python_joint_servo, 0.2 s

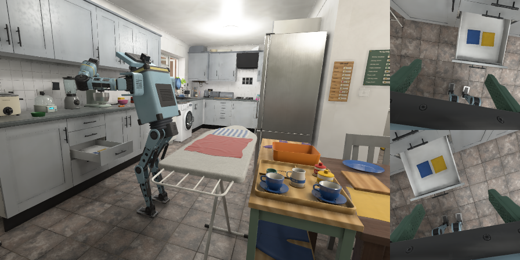R joints 105 43 -56 107 82 -113 58, 493 -236 1190, 30 0 -95, 0 -100 0, 110. L joints 104 43 -54 106 81 -114 56, 495 241 1192, 30 0 -95, 0 -100 0, 110. Torso joints 475. Base. Camera -1141 1527 1207, 41 -89 -20, -90 -43 3
right.servo_j([1.834, 0.750, -0.976, 1.863, 1.426, -1.975, 1.009])
right.gripper.move(0.110)
left.servo_j([1.819, 0.751, -0.951, 1.855, 1.410, -1.989, 0.985])
left.gripper.move(0.110)
torso.move(0.475)
base.move(0.000, 0.000, 0.000)

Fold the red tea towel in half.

right.servo_j([1.835, 0.750, -0.975, 1.863, 1.426, -1.976, 1.010])
left.servo_j([1.821, 0.751, -0.950, 1.855, 1.410, -1.990, 0.986])
base.move(0.000, 0.001, 0.037)
